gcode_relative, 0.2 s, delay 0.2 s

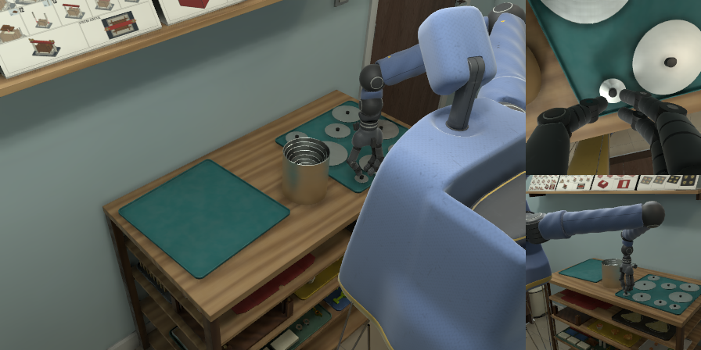R 575 -365 896, -7 3 -100, -28 -96 -1, 16, tips 0 -20 177, 15 18 178, -15 18 178. Base. Camera -423 816 2081, 63 -46 -63, -59 -80 -1

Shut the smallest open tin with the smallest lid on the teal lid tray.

G91 G1 X0.0 Y-0.3 Z-5.3 A0.0 B0.0 C0.0 S10.1
M100 (thumb) 0.0 5.0 0.5
M100 (index) 0.0 -5.6 0.0
M100 (middle) 0.0 -4.4 -0.1
